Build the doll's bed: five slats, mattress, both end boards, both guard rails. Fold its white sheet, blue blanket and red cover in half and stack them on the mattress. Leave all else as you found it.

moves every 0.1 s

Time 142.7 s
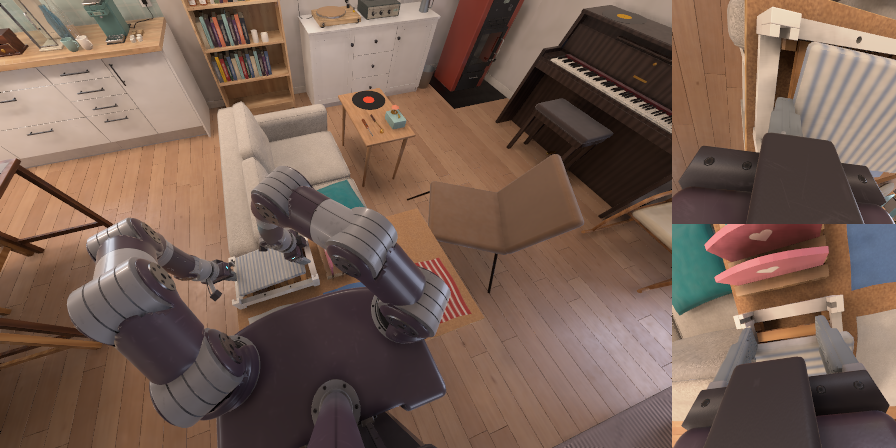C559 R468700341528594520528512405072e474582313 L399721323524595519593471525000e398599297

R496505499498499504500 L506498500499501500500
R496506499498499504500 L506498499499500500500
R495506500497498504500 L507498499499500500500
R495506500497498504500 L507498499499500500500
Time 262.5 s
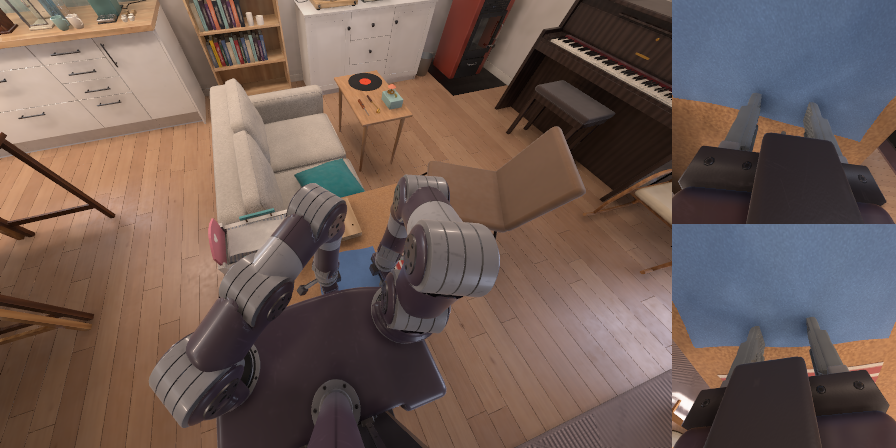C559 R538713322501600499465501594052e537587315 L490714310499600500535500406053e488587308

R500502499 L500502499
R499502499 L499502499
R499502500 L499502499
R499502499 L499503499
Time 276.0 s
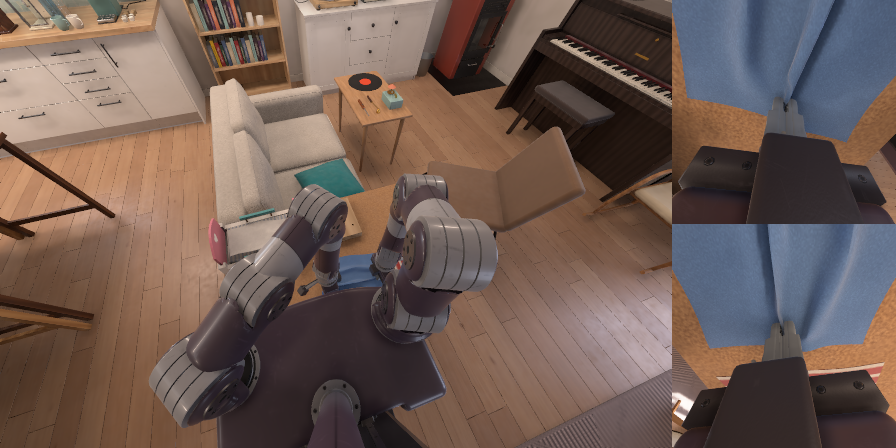C559 R539714322502600500466501594003e537587317 L490714310500600501535501406003e489587308

hold
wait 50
R499498500 L499497499
R499494499 L499494499
R499488499 L499489499499499500500
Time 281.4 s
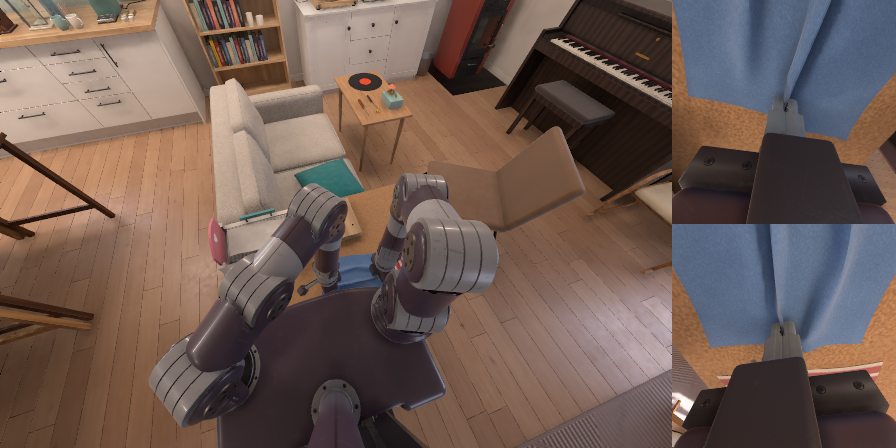C559 R538713322502600500466500594003e536586316 L490713310500600500535501406003e488586307

R499484499 L499485499
R499483499499500500500 L499483499
R499483499 L499483499
R500483499 L500483499
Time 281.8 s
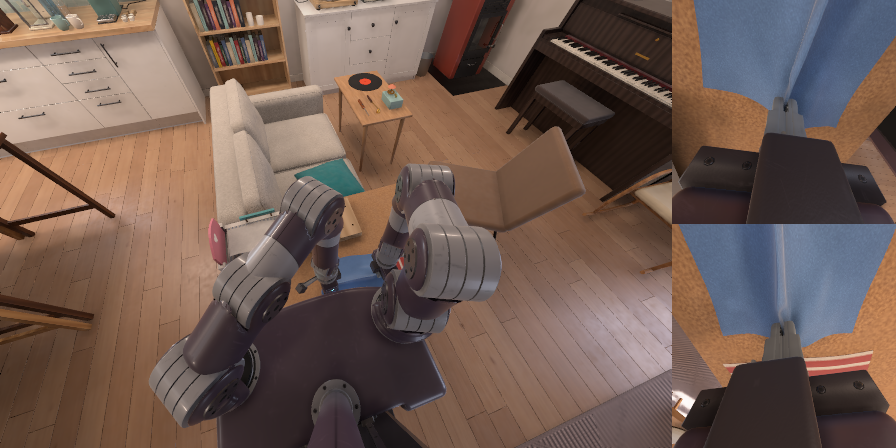C559 R538707322501600500466501594003e536580316 L490707310500600500536500407003e487580306

R499482499 L500482499
R499480499 L500480499
R499480499 L499480499
R499480499e500482498 L499481499
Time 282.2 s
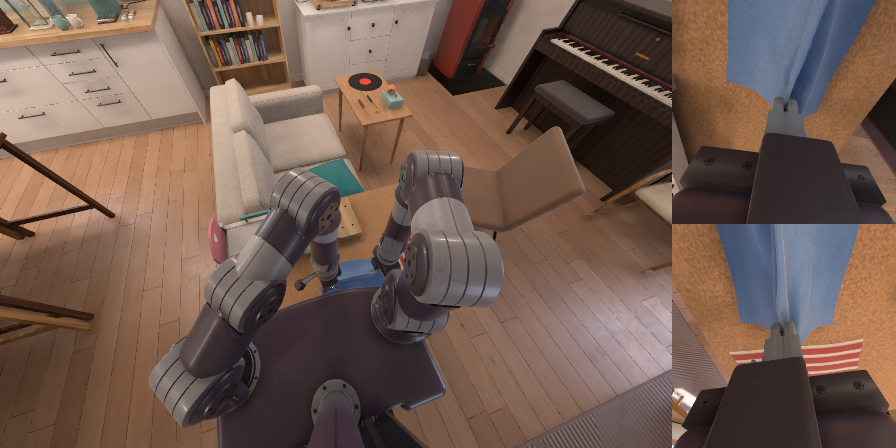C559 R538698322501600500466501594003e536571316 L490698310500600500536500407003e485572303

R499481499e499483498 L499482499
R499482499e499483499 L500482499e494484490
R499483499e499484499 L500483499e492486487
R499486499e499487500 L499485498
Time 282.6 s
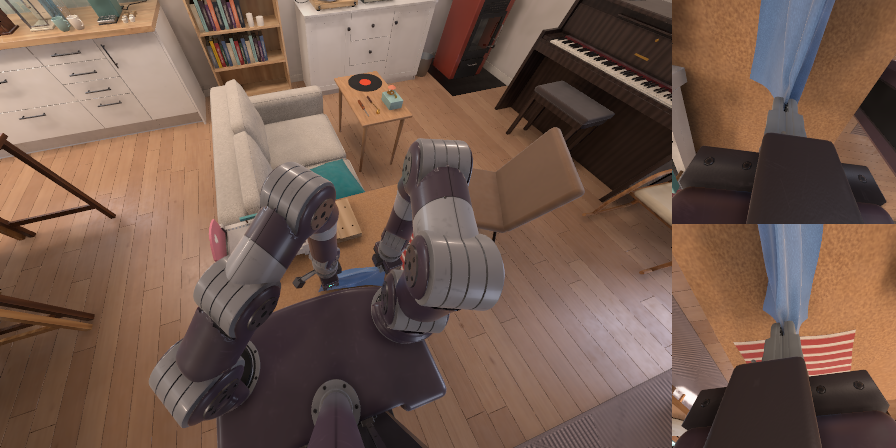C559 R538691322501600500466501594003e536564315 L490692309500600500536500407003e482565300

R499489499e500490502 L500488499
R499494499e500495501 L500495500e498497497
R500498500e500498500
L499499499
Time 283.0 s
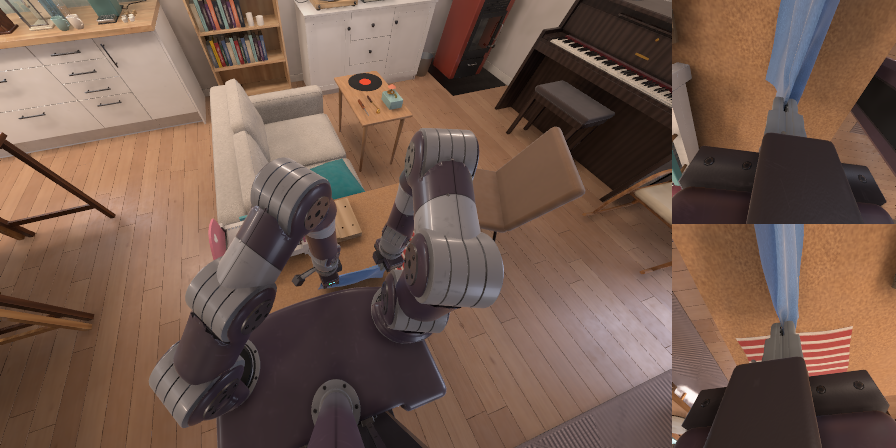C559 R538688322501600499466501594003e536561315 L490688310499600500536500407003e481563298

hold
R499499499
hold
hold
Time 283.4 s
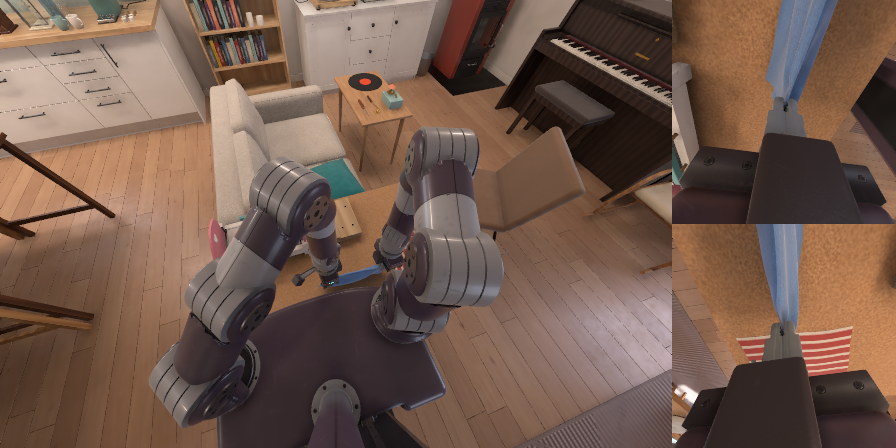C559 R538688322501600499466501594003e536561315 L490688310500600500536500407003e481563298

L500500499
hold
hold
hold
